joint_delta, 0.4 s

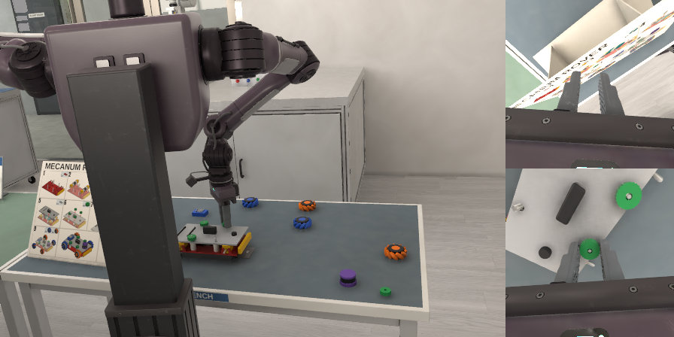R joints 79 28 -125 109 -54 -22 -126, 318 -109 878, -1 0 -100, 92 40 0, 24. L joints 127 66 -125 128 -80 10 92, 373 274 1132, 0 0 -100, -84 -54 0, 22. Torso joints 885. Base. Camera -988 -319 1482, 94 8 -32, 6 -99 -9

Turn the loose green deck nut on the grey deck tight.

R421543593489444457952476 B500500500
